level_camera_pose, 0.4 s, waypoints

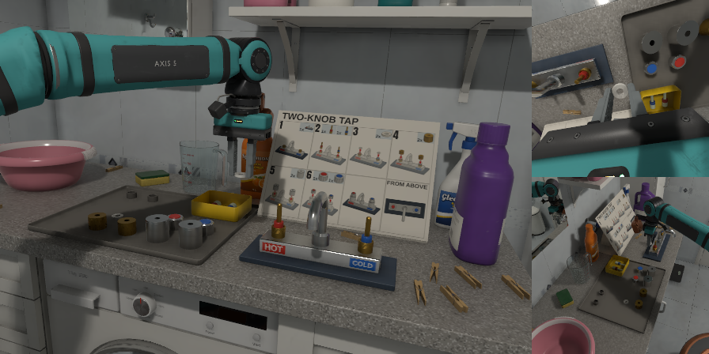R -43 213 831, -1 100 1, -95 -1 32, 26. Camera 381, 1 26 97, 100 -4 0
R489553458499600501405499532026

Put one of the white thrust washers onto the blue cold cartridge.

R527544442500600500405500532018
